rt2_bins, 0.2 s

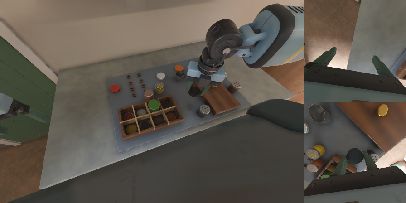R 405 -279 101, 0 -1 -100, -58 -81 1, 48. L 455 337 119, -1 0 -100, 0 -100 0, 110. Base. Head -19 58. Camera 203 -22 458, 50 -17 -85, -32 -95 0

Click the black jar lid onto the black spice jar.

0 99 116 128 128 128 128 168 128 128 128 128 128 128 0 128 128 128 128 128
